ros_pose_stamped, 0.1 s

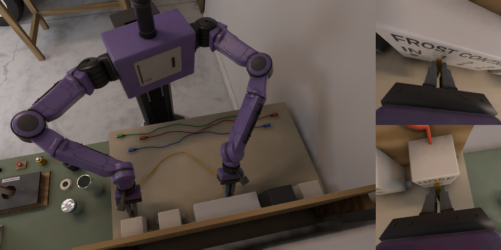R 556 -338 55, 51 -20 -84, -27 -96 7, 13. L 668 47 55, 55 -27 -79, -27 -95 14, 13. Base. Camera 750 -182 1043, -40 20 -89, 45 89 0
right_pose: {position: {x: 0.5562, y: -0.3375, z: 0.0552}, orientation: {x: 0.951, y: -0.119, z: 0.276, w: 0.071}}
right_gripper: {position: 0.0128}
left_pose: {position: {x: 0.6685, y: 0.0472, z: 0.0554}, orientation: {x: 0.940, y: -0.108, z: 0.303, w: 0.111}}
left_gripper: {position: 0.0130}
base: {forward: 0.0000, left: 0.0000, turn_left: 0.000}

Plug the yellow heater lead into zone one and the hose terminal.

right_pose: {position: {x: 0.5559, y: -0.3372, z: 0.0550}, orientation: {x: 0.951, y: -0.119, z: 0.276, w: 0.071}}
right_gripper: {position: 0.0000}
left_pose: {position: {x: 0.6684, y: 0.0474, z: 0.0552}, orientation: {x: 0.941, y: -0.107, z: 0.303, w: 0.111}}
left_gripper: {position: 0.0000}
